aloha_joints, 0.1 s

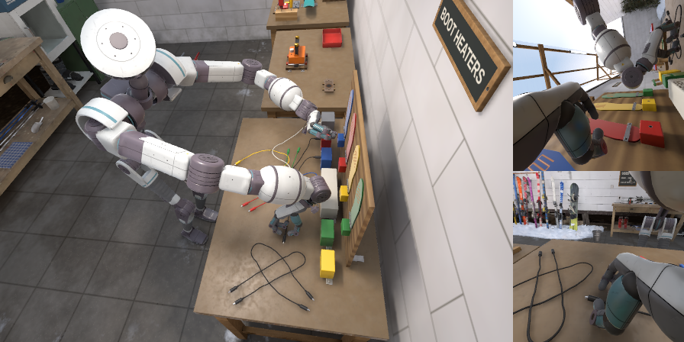R joints 115 8 -128 46 -71 108 33, 809 -214 22, 8 -49 -87, -99 -16 0, 10, tips 24 36 133, 26 80 136, 9 55 93. L joints 80 51 -62 89 23 27 -11, 902 173 255, 93 -36 -6, 26 78 -57, 11, tips 24 -36 133, 26 -80 136, 9 -54 93. Torso joints 445. Base. Camera 1019 -695 1127, -32 54 -78, 92 38 -11
[1.404, 0.892, -1.079, 1.554, 0.409, 0.469, -0.197, 0.09, 0.024, -0.036, 0.133, 0.026, -0.080, 0.136, 0.009, -0.054, 0.093, 2.013, 0.141, -2.235, 0.809, -1.231, 1.886, 0.583, 0.09, 0.024, 0.036, 0.133, 0.026, 0.080, 0.136, 0.009, 0.055, 0.093, 0.445, 0.000, 0.000, 0.000]

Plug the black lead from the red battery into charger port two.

[1.404, 0.892, -1.080, 1.554, 0.409, 0.469, -0.196, 0.09, 0.024, -0.036, 0.133, 0.026, -0.080, 0.136, 0.009, -0.055, 0.093, 1.986, 0.132, -2.241, 0.772, -1.242, 1.875, 0.563, 0.09, 0.024, 0.037, 0.133, 0.026, 0.080, 0.136, 0.009, 0.055, 0.093, 0.445, 0.000, 0.000, 0.000]
